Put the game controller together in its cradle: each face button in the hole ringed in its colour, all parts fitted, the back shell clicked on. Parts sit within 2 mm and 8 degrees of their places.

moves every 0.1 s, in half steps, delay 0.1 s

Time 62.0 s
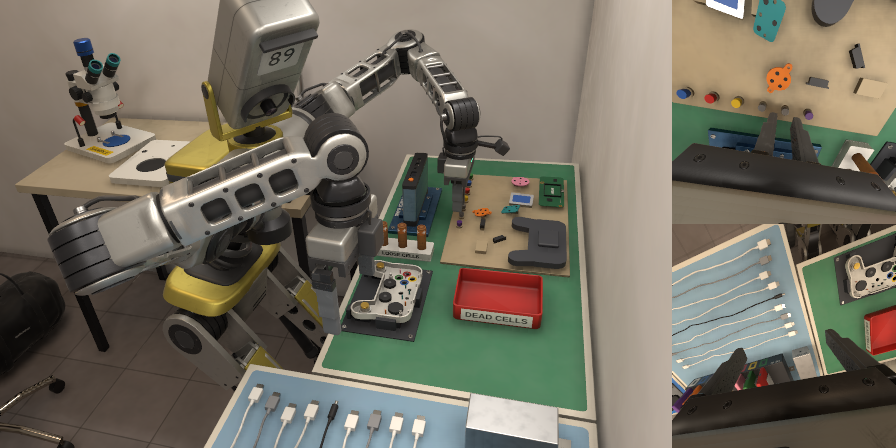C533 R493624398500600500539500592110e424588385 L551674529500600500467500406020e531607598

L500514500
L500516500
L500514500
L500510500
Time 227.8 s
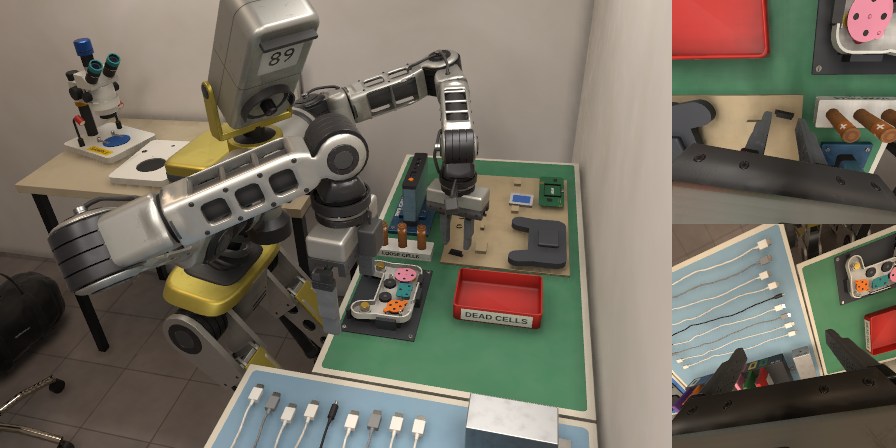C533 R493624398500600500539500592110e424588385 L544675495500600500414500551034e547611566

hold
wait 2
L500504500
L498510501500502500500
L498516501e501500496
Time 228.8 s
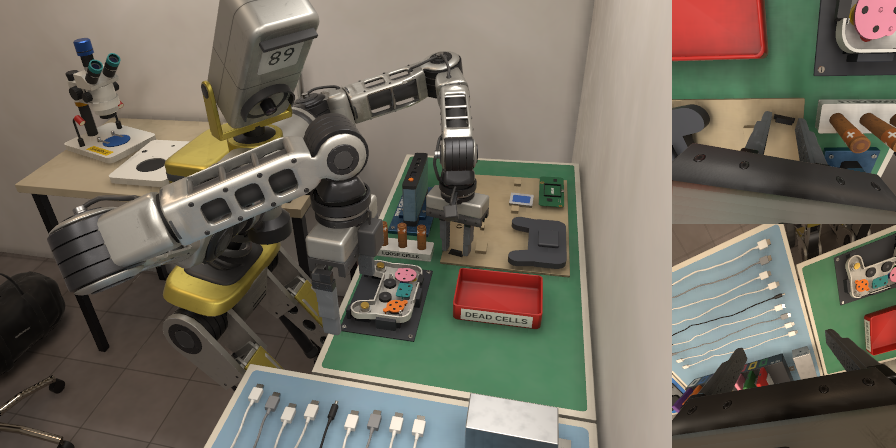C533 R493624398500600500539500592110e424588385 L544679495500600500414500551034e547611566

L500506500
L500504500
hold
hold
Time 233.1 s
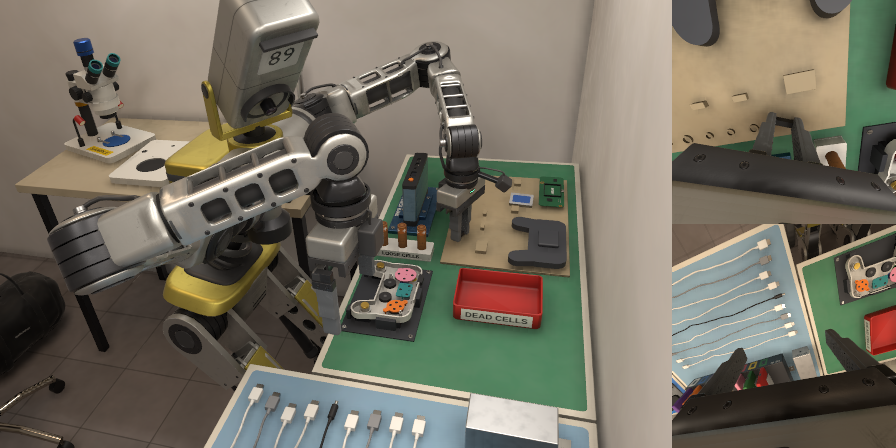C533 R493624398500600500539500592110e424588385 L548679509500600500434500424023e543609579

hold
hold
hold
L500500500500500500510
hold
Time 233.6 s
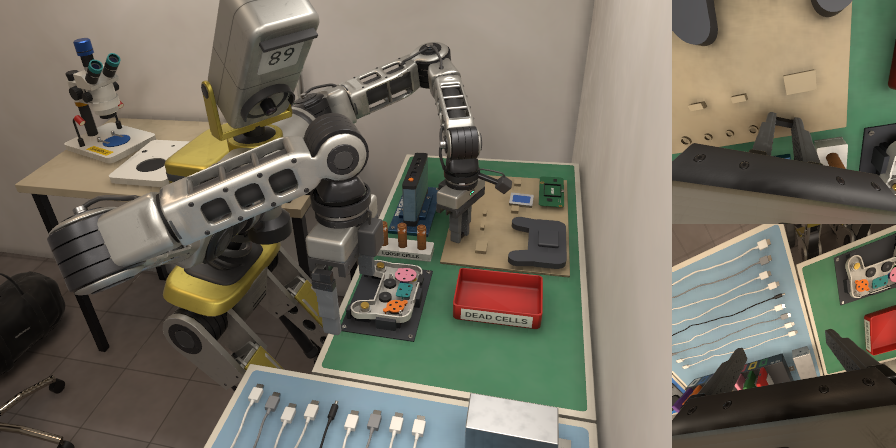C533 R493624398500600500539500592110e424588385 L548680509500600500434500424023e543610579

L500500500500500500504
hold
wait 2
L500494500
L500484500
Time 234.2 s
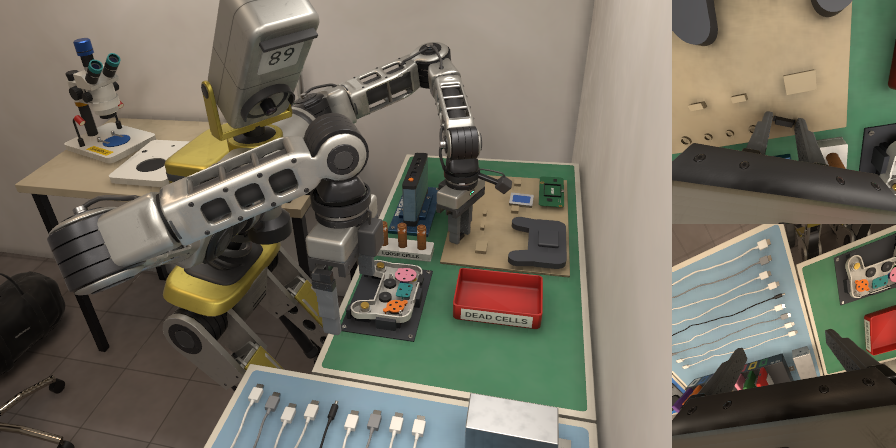C533 R493624398500600500539500592110e424588385 L548680509500600500434500424032e543610579

L500480500504500505500
L500480500513500515500
L502482499525500528503
L500482500533500538500
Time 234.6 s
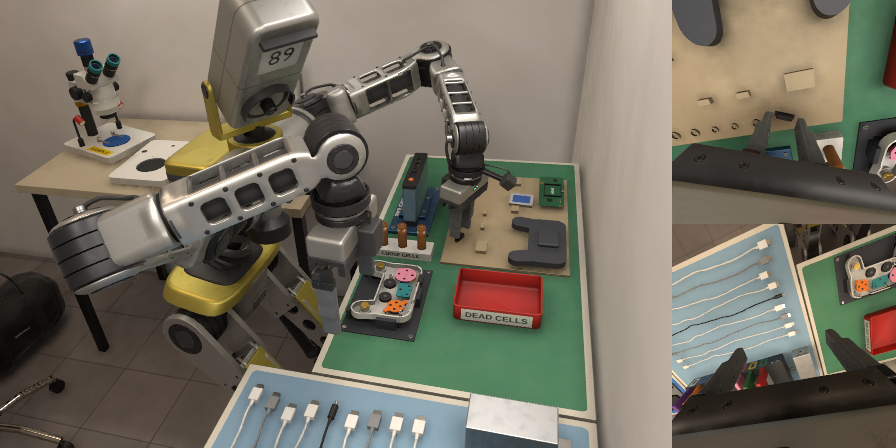C533 R493624398500600500539500592110e424588385 L548676509493600507434500424032e543608577

L499484498533500538500
L500488500529500533500
L500494500522500525500
L500500500514500517500
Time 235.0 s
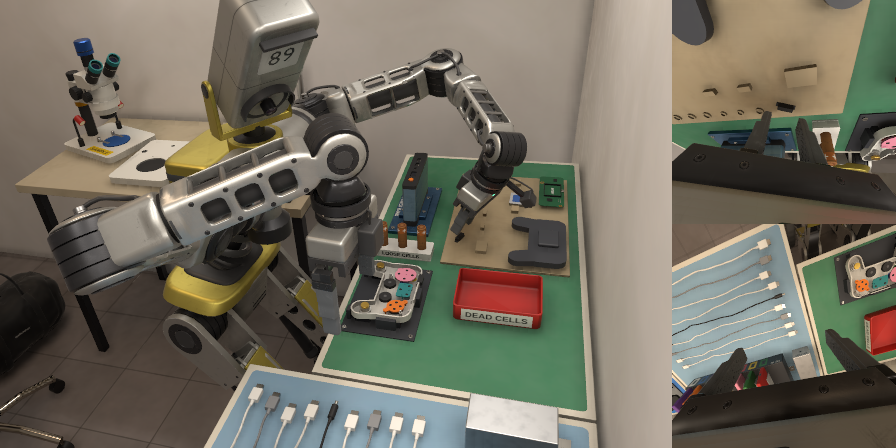C533 R493624398500600500539500592110e424588385 L548673509468590528434500424035e547609563

L500504500509500510500
L500506500
L500506500
hold
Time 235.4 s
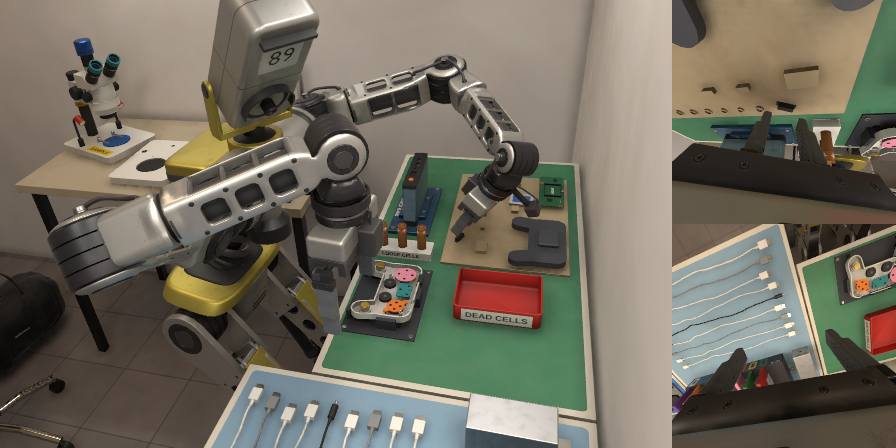C533 R493624398500600500539500592110e424588385 L548673508462586533434500424035e548611558

hold
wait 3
L500506500
L500512500498498501500
L500516500
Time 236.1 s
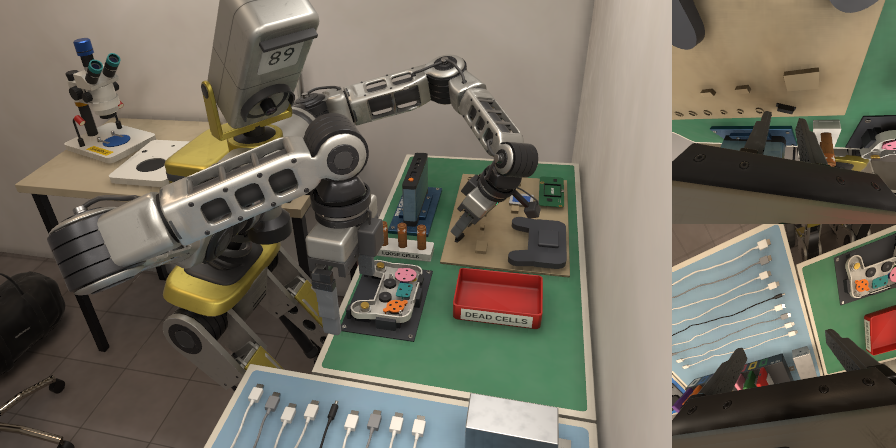C533 R493624398500600500539500592110e424588385 L548675508462587532435500424035e548612558

L500518500
L500516500
L500514500
L500510500
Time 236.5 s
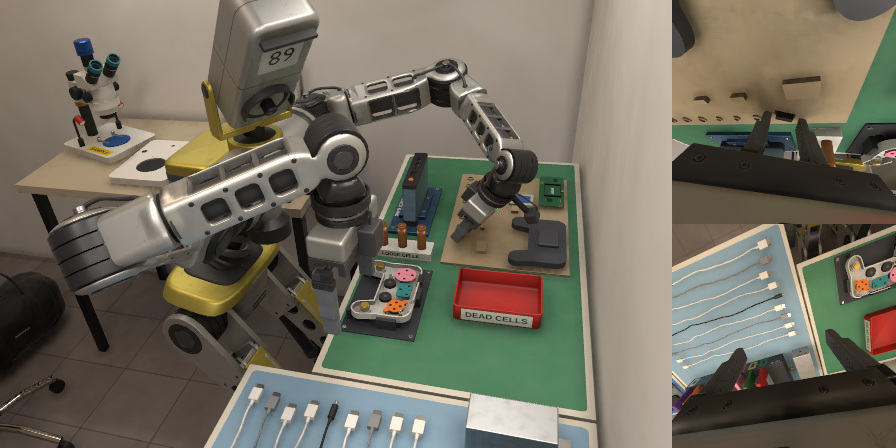C533 R493624398500600500539500592110e424588385 L548678509462587532435500424035e549613558

L500508500
L500506500
hold
hold
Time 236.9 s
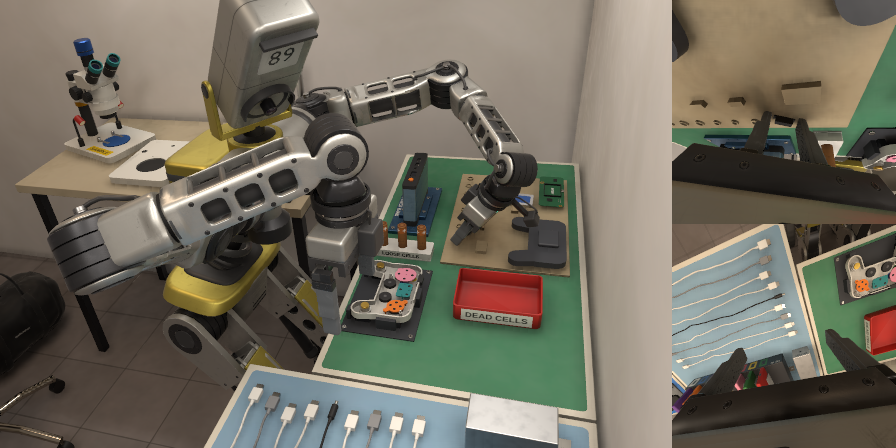C533 R493624398500600500539500592110e424588385 L548680509462587532435500424035e549614558

L500500500500500500489
hold
hold
hold
L500500500500500500495
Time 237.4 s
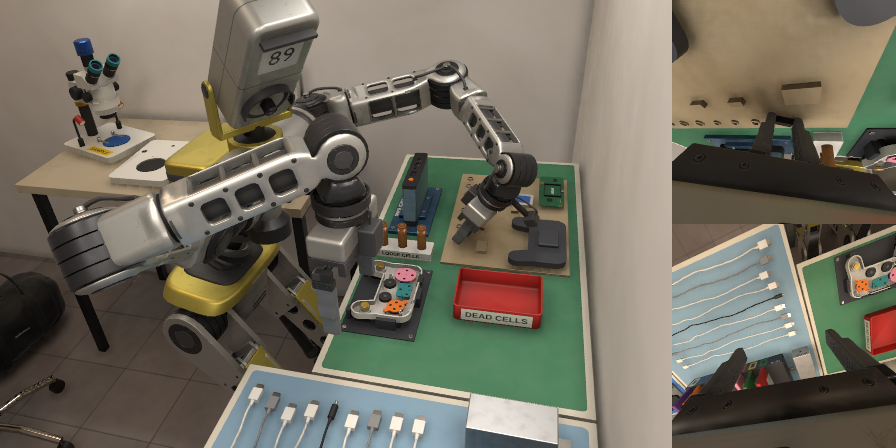C533 R493624398500600500539500592110e424588385 L548680509462587532435500424024e549614558

hold
hold
hold
L500488500e498486499
L500472500
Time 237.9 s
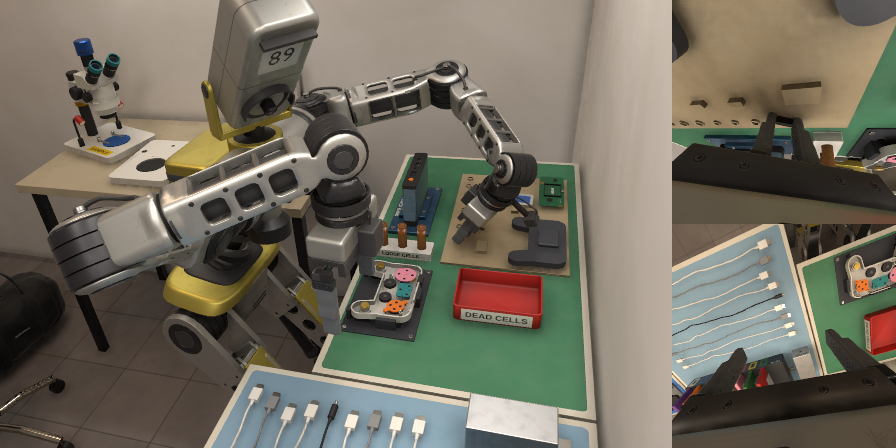C533 R493624398500600500539500592110e424588385 L548679509462587532435500424023e549614558

L504454499496504495500
L510446499491510490500
L522458497478522477500
L536476495464534465500
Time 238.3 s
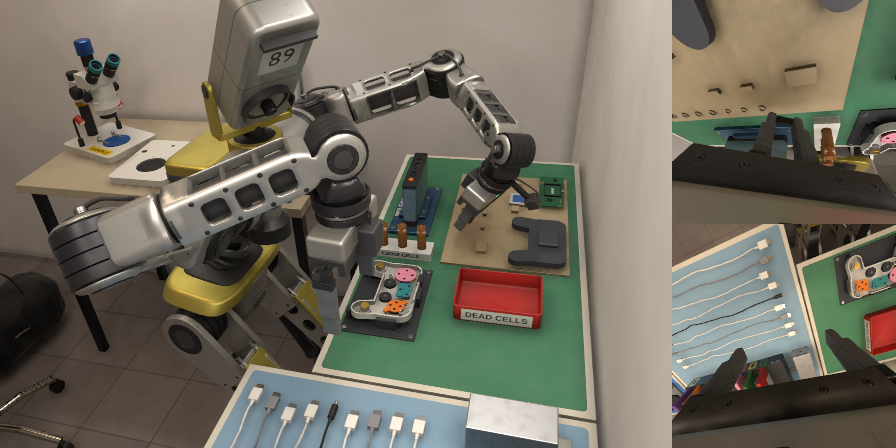C533 R493624398500600500539500592110e424588385 L550670508468590529431500427023e548608559

L541488491452540460500
L540494488449540463500
L538498486446540468500
L536498487444542473500
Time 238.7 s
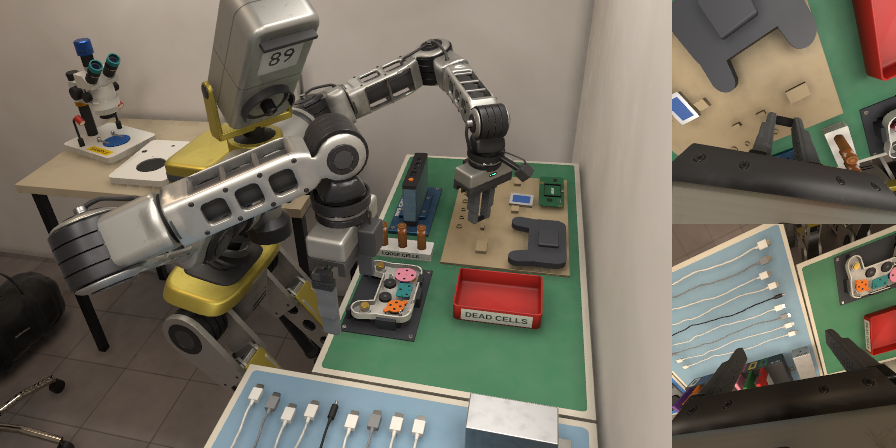C533 R493624398500600500539500592110e424588385 L558668506500600501413500450023e544606574

L531498486442542476500
L529498485440540481500
L527500485440540487500
L525500486439542492500
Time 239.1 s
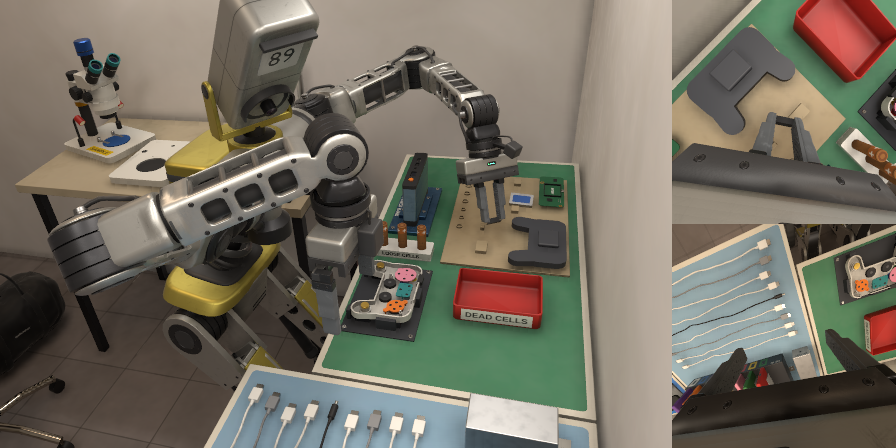C533 R492624398500600500539500592110e424588385 L565667503507587452401499483023e535618596

L523502487438540494500
L522506489441538497500
L519512494448534499500
L515520495459528502500
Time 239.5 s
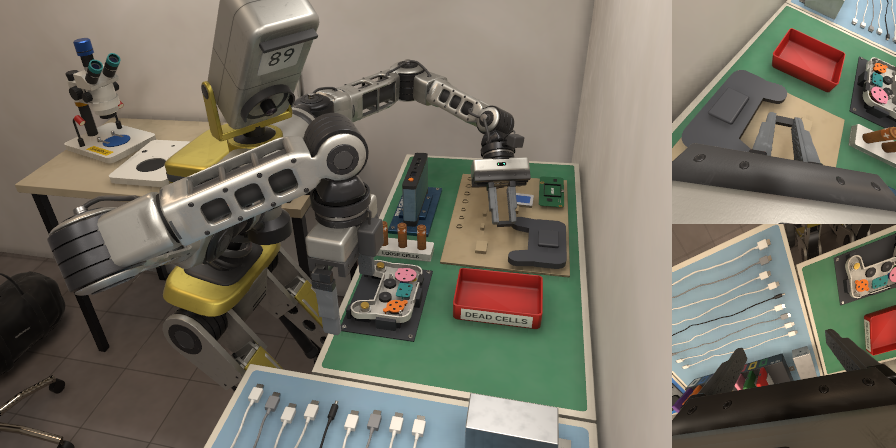C533 R493624398500600500539500592110e424588385 L570668501493563423400499508023e531626601

L507526496473516502500
L501530498
L498524499
L499516498
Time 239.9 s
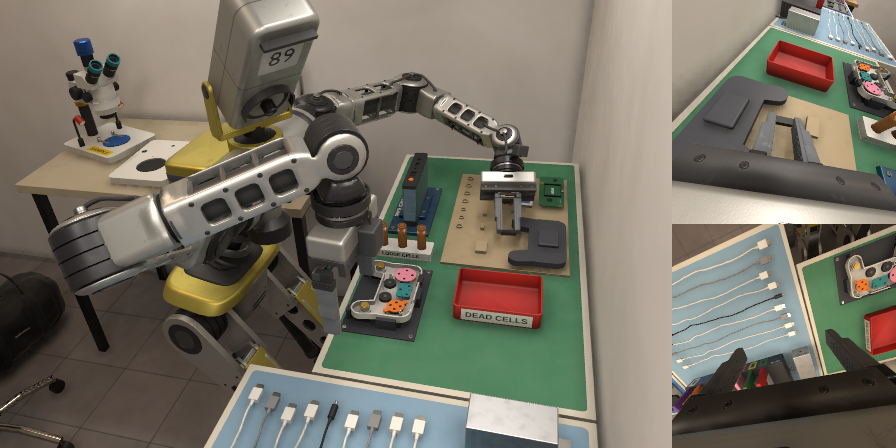C533 R493624398500600500539500592110e424588385 L571674500485550415402500518023e532633600

L500508500
hold
L498500501500502500500
hold
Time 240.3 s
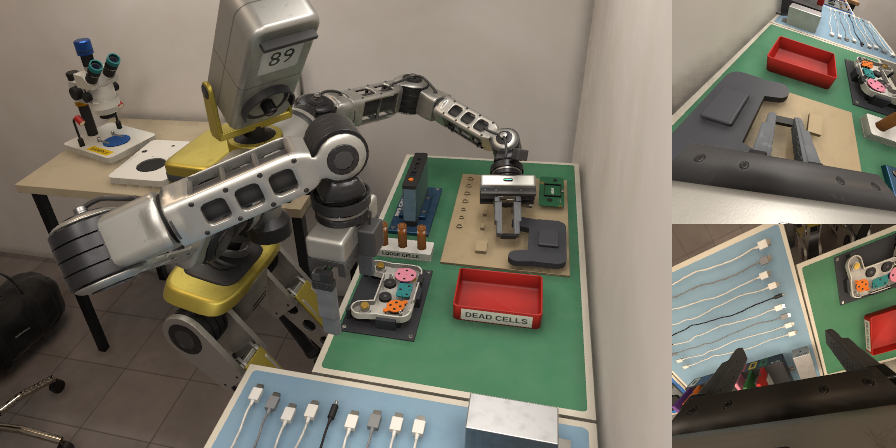C533 R493624398500600500539500592110e424588385 L571675500485550415402500518023e532634599

hold
hold
L500506500
L500512500
L500514500
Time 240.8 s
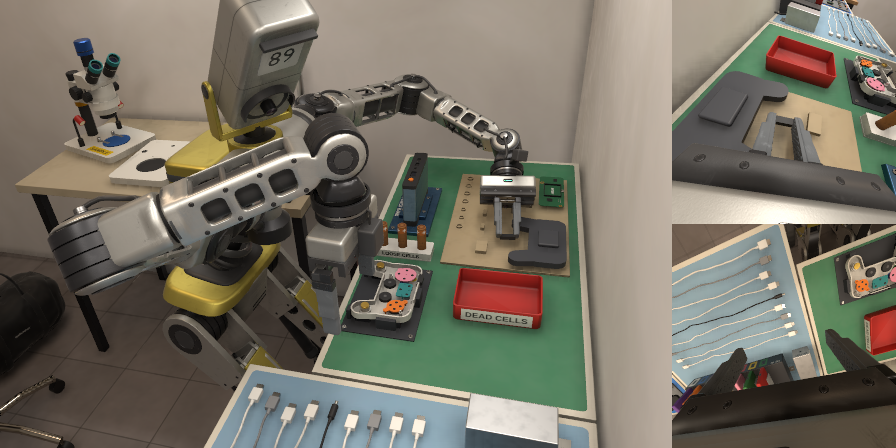C533 R493624398500600500539500592110e424588385 L571676500484550415402500519023e532634599

L500512500
L500510500
hold
L501504502
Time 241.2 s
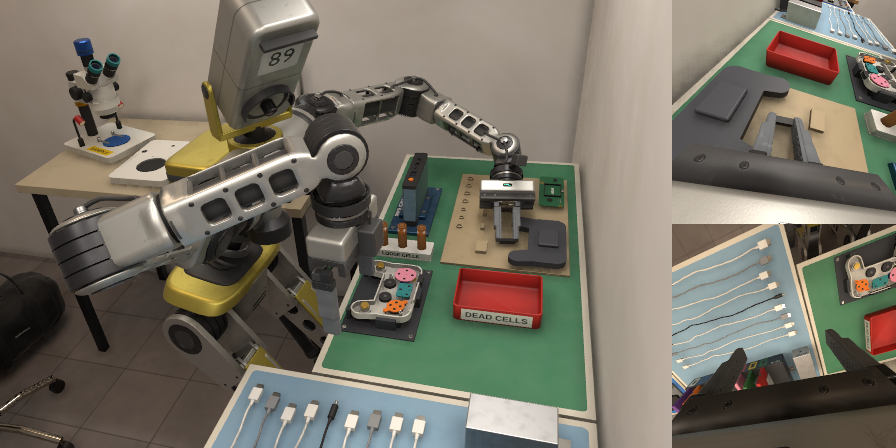C533 R493624398500600500539500592110e424588385 L571678500484550415402500519023e532635599

hold
L500500500
hold
L500500500500500500510
hold
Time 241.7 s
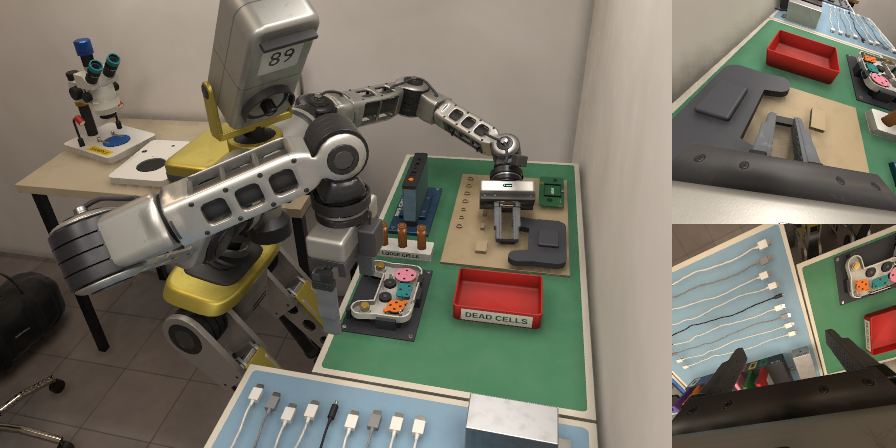C533 R493624398500600500539500592110e424588385 L571679500484550415402500518023e532635599

hold
hold
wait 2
L500498500
L500488500
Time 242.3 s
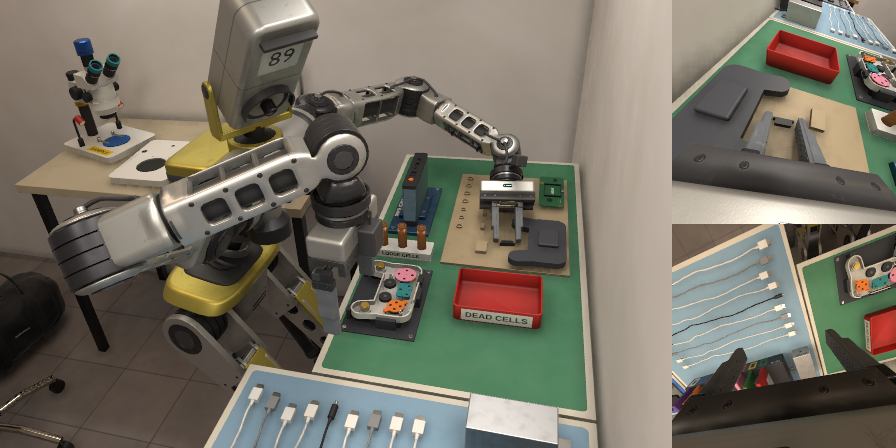C533 R493624398500600500539500592110e424588385 L571679500484550415402500518033e532635599

L500476500502498499500
L502462499504494499500
L504458499508486500487
L508474498521472500500
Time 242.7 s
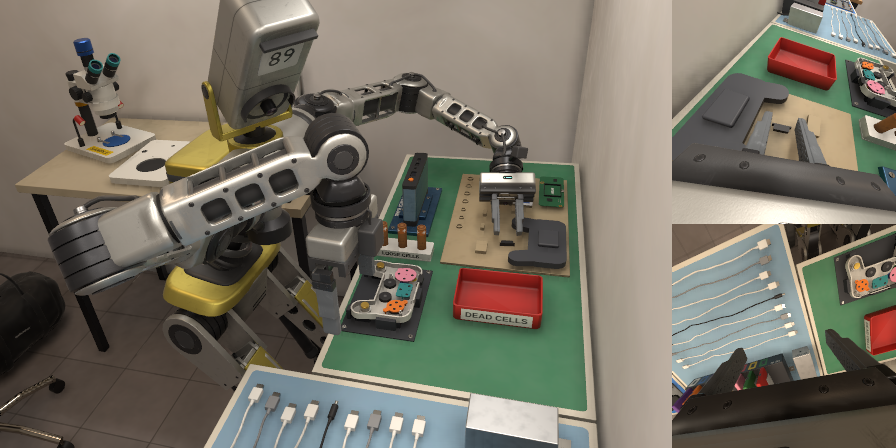C533 R493624398500600500539500592110e424588385 L571673500487552415401500515033e531633600

L510492497531458499500
L510500497534450500500e502454501
L510502497531448505500e509456489
L510502499532448509500e520458475
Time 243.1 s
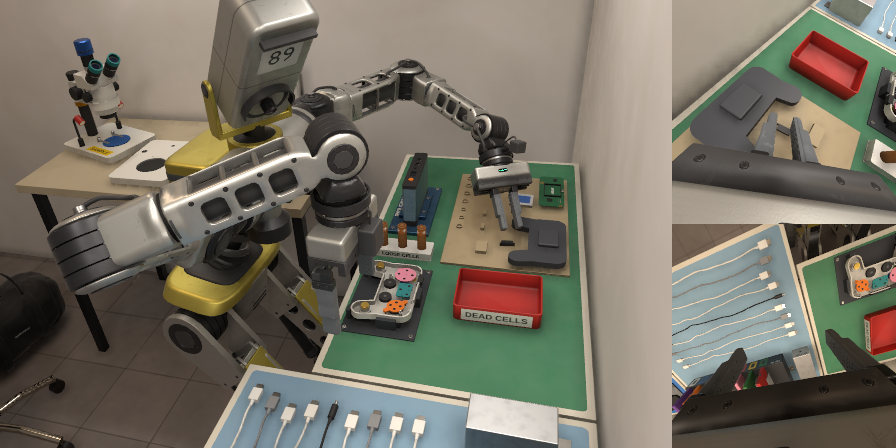C533 R493623398500600500539500592110e424588385 L573671500511569428401500485020e531625602

L509504501535444512500
L509500501536440516500
L507500502535438519500
L503502503532438524500
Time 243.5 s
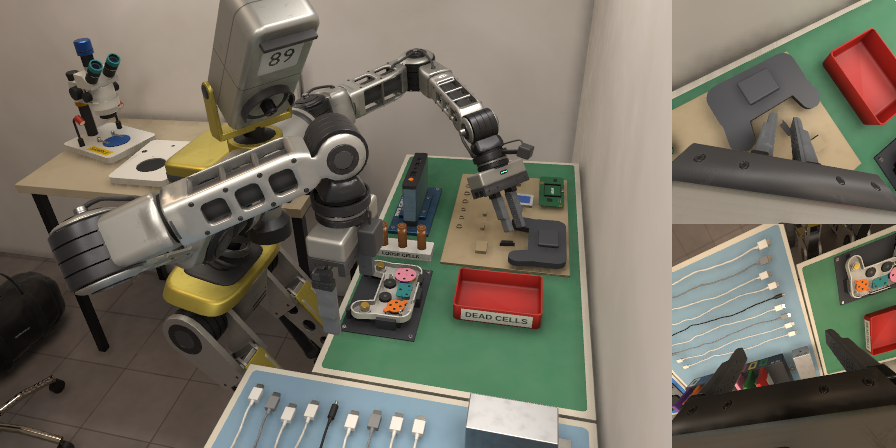C533 R492624398500600500539500592110e424588385 L575671500527586456415500447020e536617594

L499502502530438529500
L496502501526440532500
L496502499523440533500
L495502497516444533500
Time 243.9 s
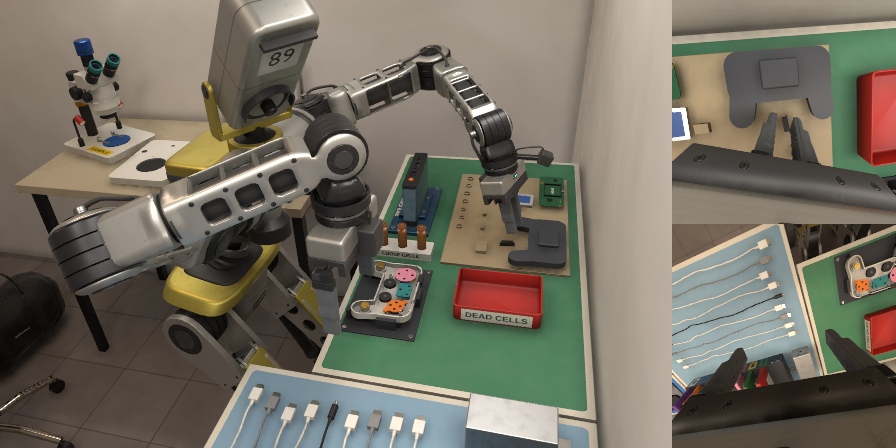C533 R493624398500600500539500592110e424588385 L574672500518598490452500412020e545610575

L493502496511452530500
L495502497509464522500e508492464
L497502497505474515500
L498504499503484510500
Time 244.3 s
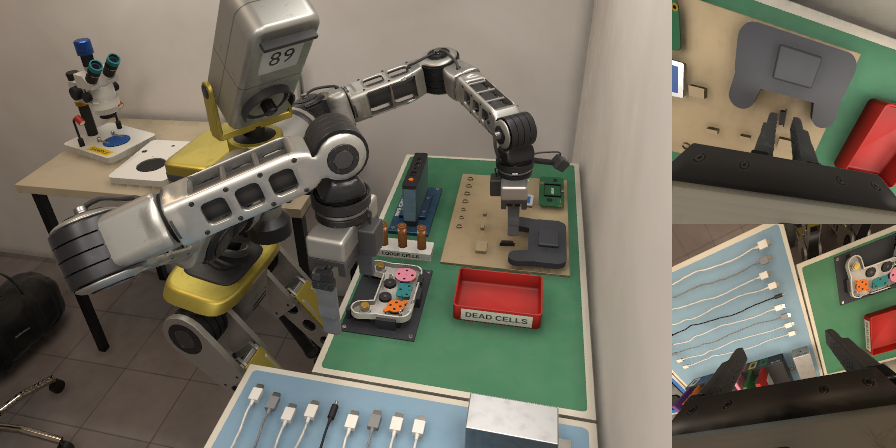C533 R493624398500600500539500592110e424588385 L573672500503600500479500402020e547609567

L498508501502492506500
L500508500
hold
L500502500
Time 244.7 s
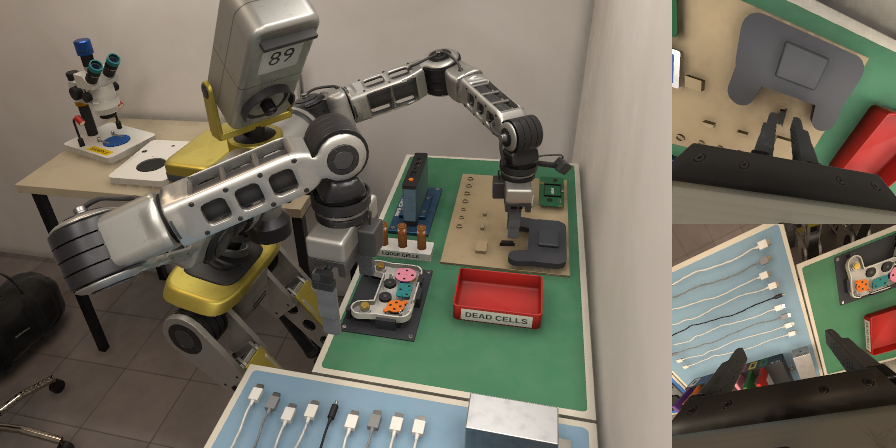C533 R493624398500600500539500592110e424588385 L573673499500600501482501402020e547610566

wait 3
L501508502
L499516504
L499522504
L499522502
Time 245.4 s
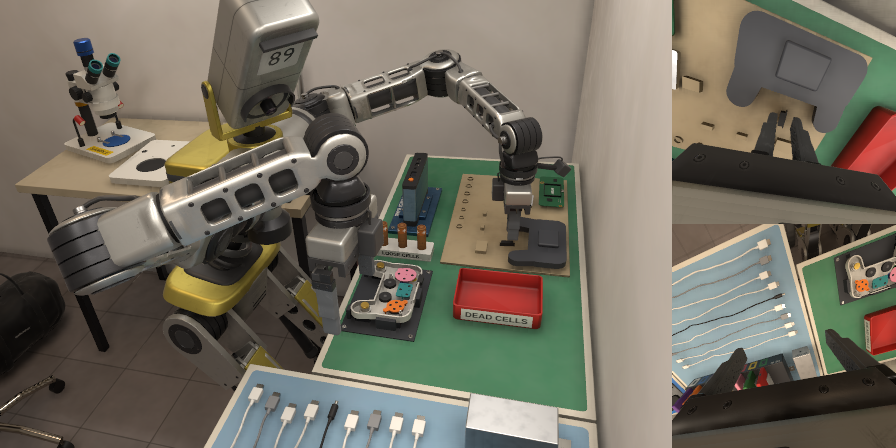C533 R493624398500600500539500592110e424588385 L573675500500600501482501402020e547611566

L500518500
L500514500
L500510500
L500506500
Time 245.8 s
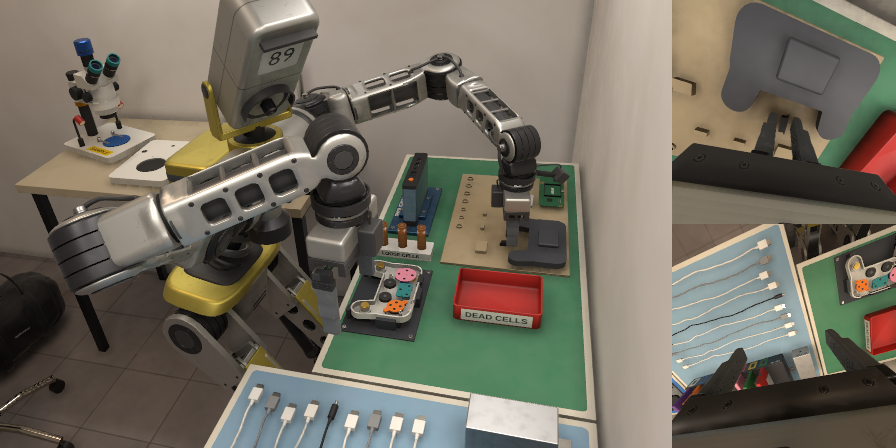C533 R493624398500600500539500592110e424588385 L573679500500600500482500402020e547612566

hold
hold
L500500500500500500490
hold
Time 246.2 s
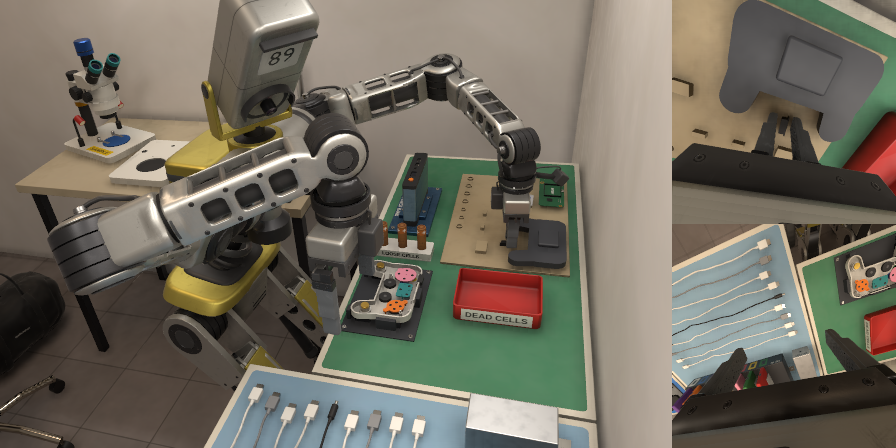C533 R493624398500600500539500592110e424588385 L573680500500600501482501402020e547613566

hold
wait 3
L500500500500500500503
hold
L500500500500500500495
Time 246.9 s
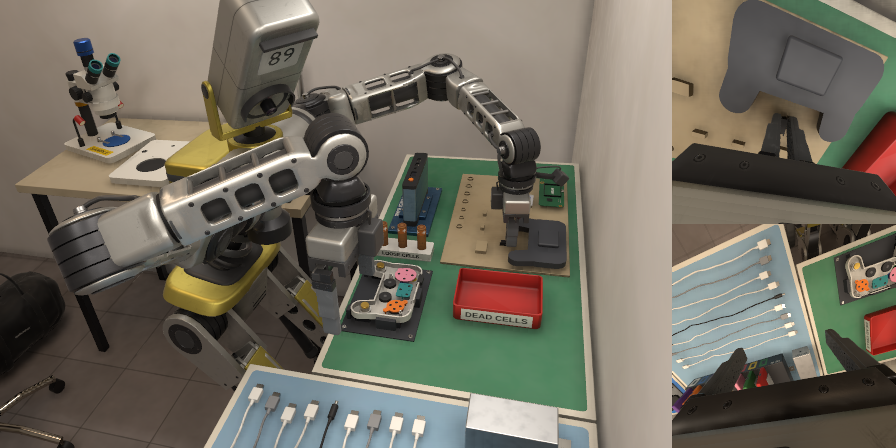C533 R493624398500600500539500592110e424588385 L573680500500600501482501402013e547613566

hold
hold
hold
hold
L500500500500500500497
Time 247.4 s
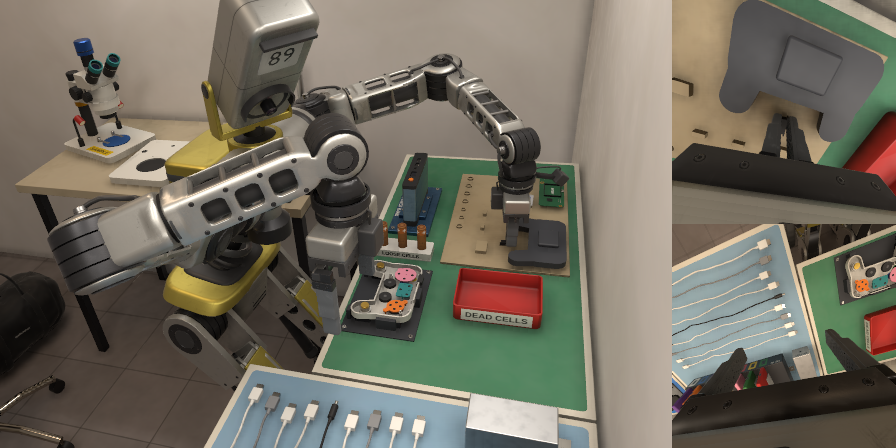C533 R493624398500600500539500592110e424588385 L573680500500600501482501402009e547613566

L500500500498500501506
hold
L500500500500500500500
hold
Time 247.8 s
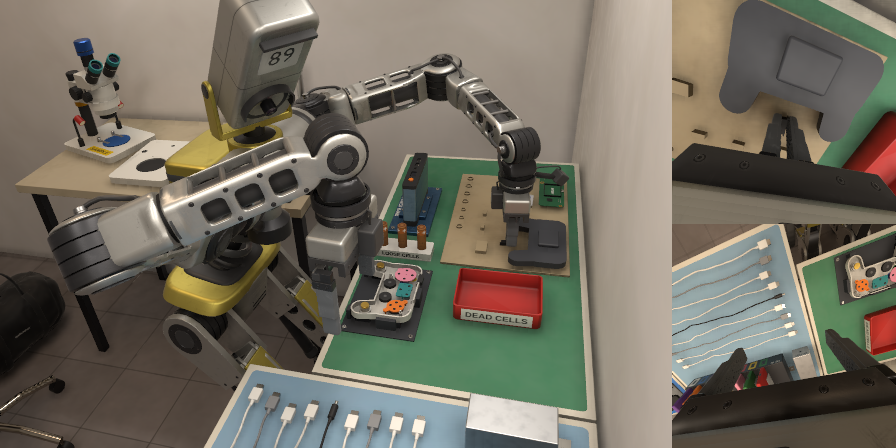C533 R493624398500600500539500592110e424588385 L573680500500600500482500402009e547613567

hold
hold
L500486500
L499470498
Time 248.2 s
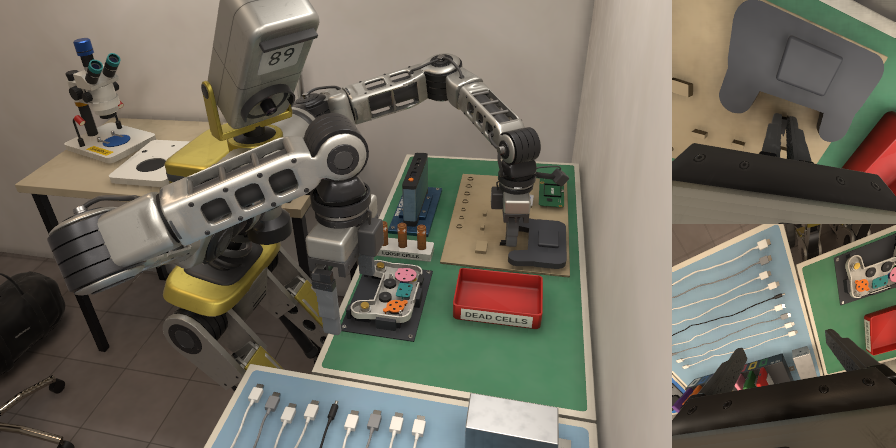C533 R493624398500600500539500592110e424588385 L573680500500600500482500402009e547613567

L494452494500504500500
L483442486500514500500
L455444462500538500500
L428458436500562500500
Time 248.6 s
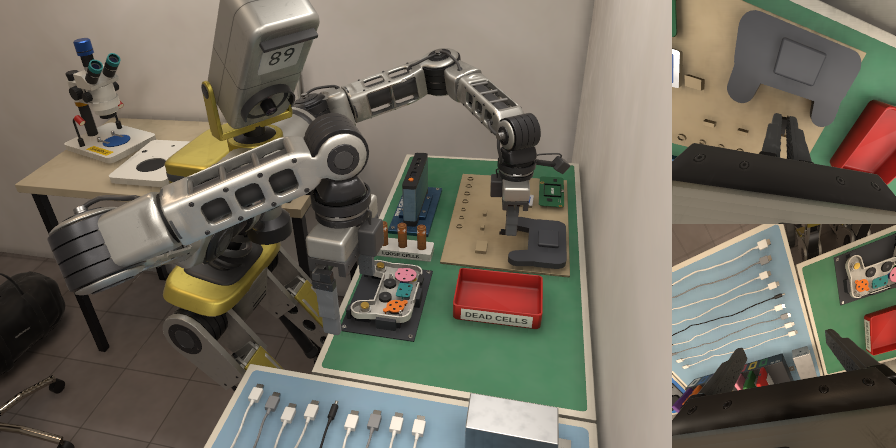C533 R493624398500600500539500592110e424588385 L571670499500600500478500402009e547609566

L415472421500574500500
L413482420501576502500
L411490423501576502500e500488431
L411494423500576500500e496490426
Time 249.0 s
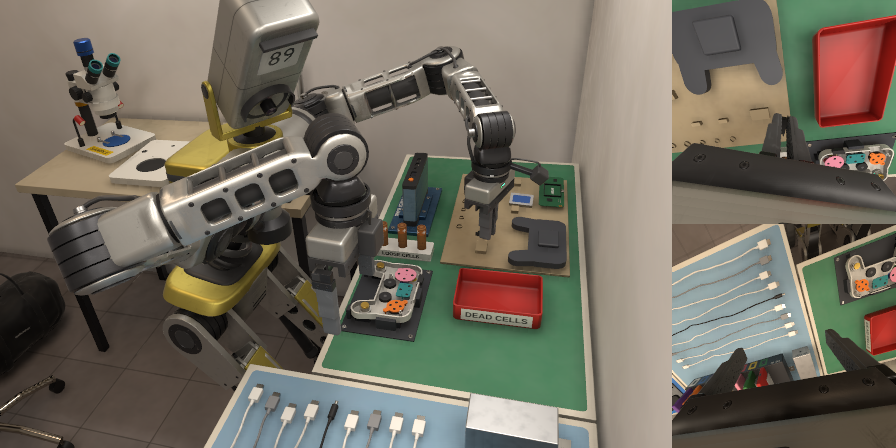C533 R493624398500600500539500592110e424588385 L555663484500600500434500425009e547606555

L413498420498576501500e494498420
L413502420498576501500e490504413
L413508422500574500500e484504415
L416512425500572500500
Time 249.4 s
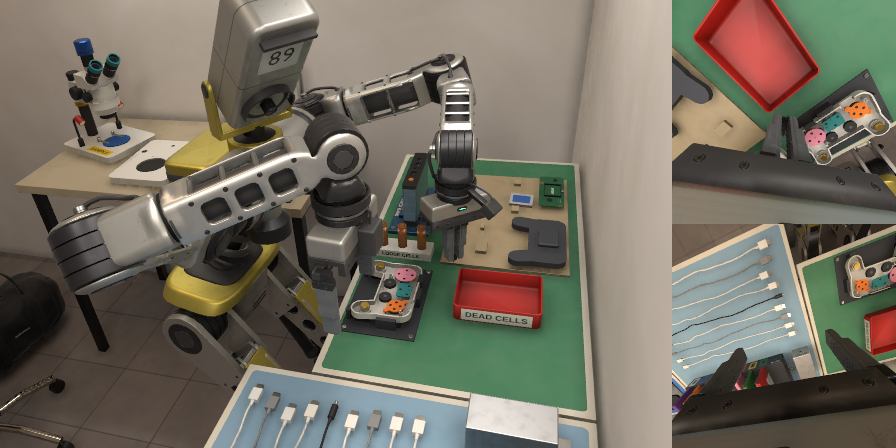C533 R493623398500600500539500592110e424588385 L536663467500600500404500473009e546605538

L428516434498564501500
L442522447499552502500
L462526466501534502500
L479526479500518500500
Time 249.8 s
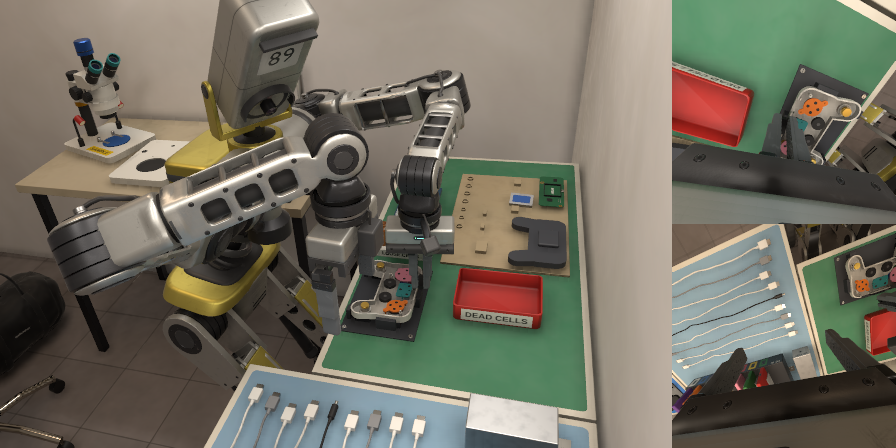C533 R493624398500600500539500592110e424588385 L520666453500600500402500519009e541607522

L491520492498508499500
L498512499
L500506500500500500500
hold
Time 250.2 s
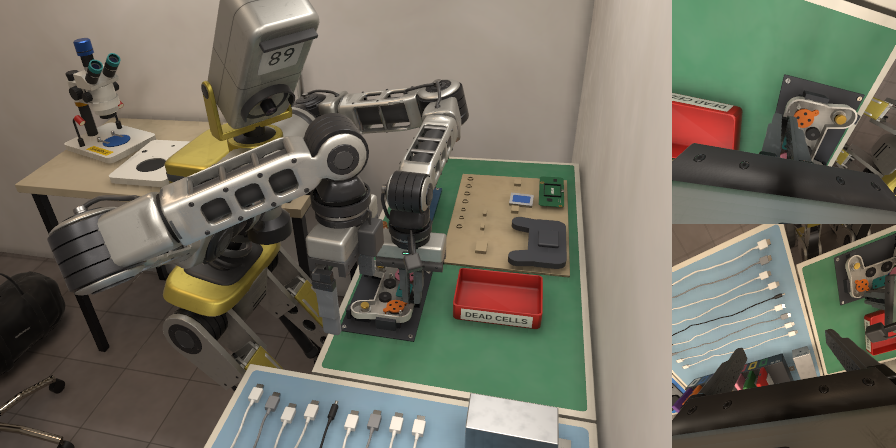C533 R493624398500600500539500592110e424588385 L517671451500600500404500528009e540610519

hold
hold
hold
L498504501
L498506501500502500500
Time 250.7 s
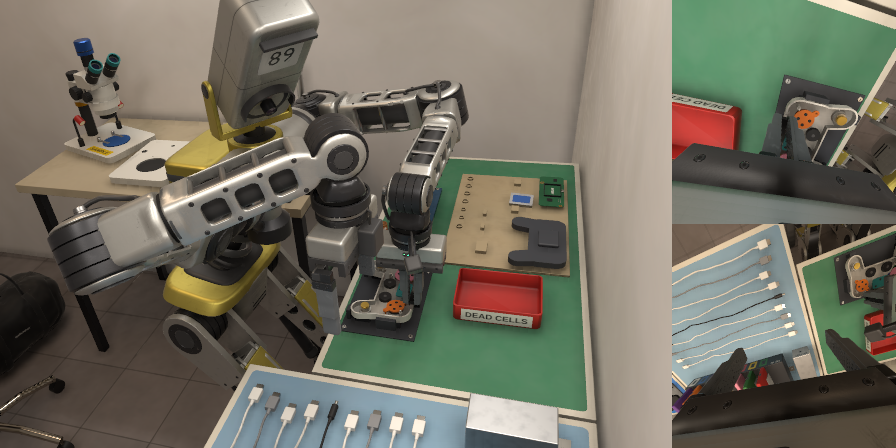C533 R493624398500600500539500592110e424588385 L517671450500600500404500528009e540610518

L498508501
L498508501
L498510501
L499510498
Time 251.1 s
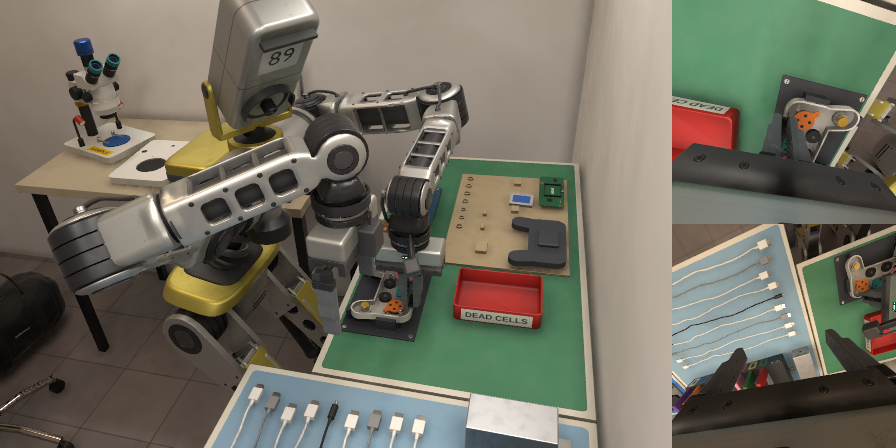C533 R493624398500600500539500592110e424588385 L517673451500600500404500529009e540611518

L499506496
L498504494
L503502497
L506500498
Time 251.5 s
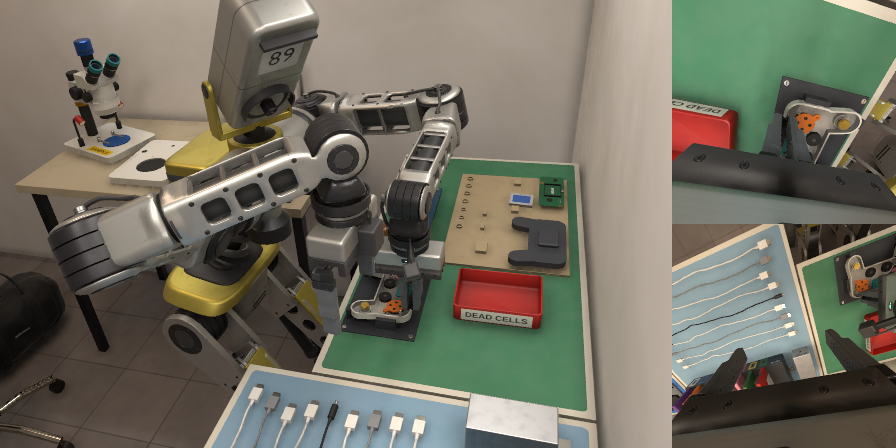C533 R493624398500600500539500592110e424588385 L517674450500600501404500529009e540611518

L504502499
hold
L500502500
L500502500
hold
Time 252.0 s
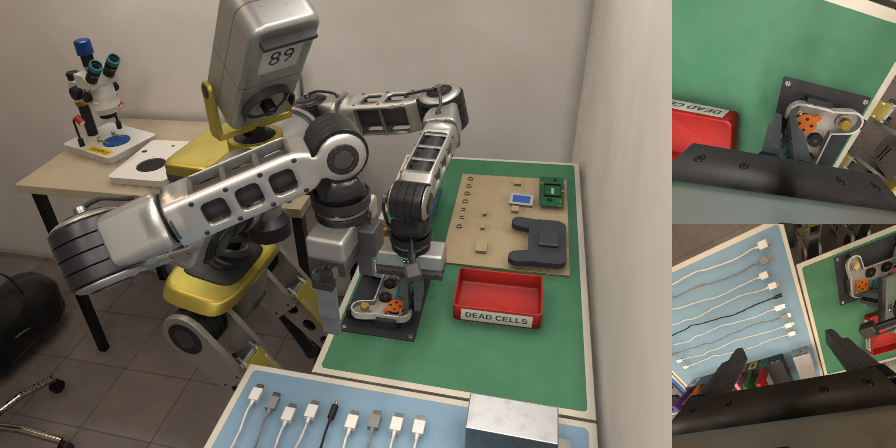C533 R493624398500600500539500592110e424588385 L517674450500600500404500529009e540612518

hold
hold
L500500500500500500510
hold
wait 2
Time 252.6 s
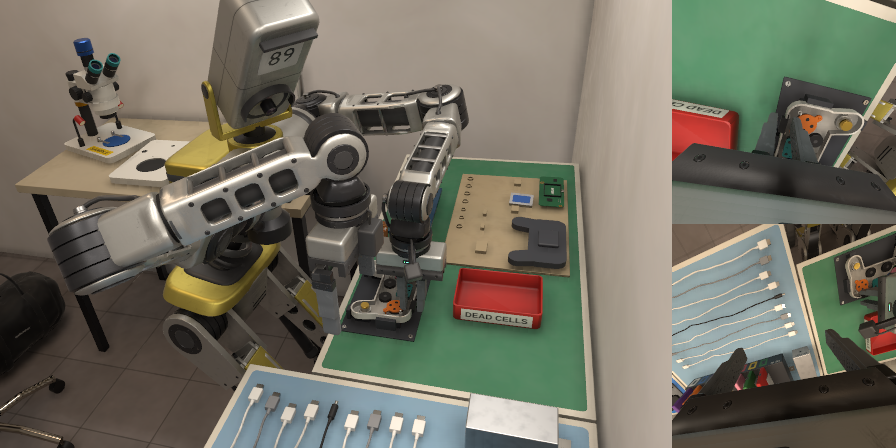C533 R493624398500600500539500592110e424588385 L517675450500600500404500529019e540612518

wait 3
L500500500500500500494
hold
hold
L500496500
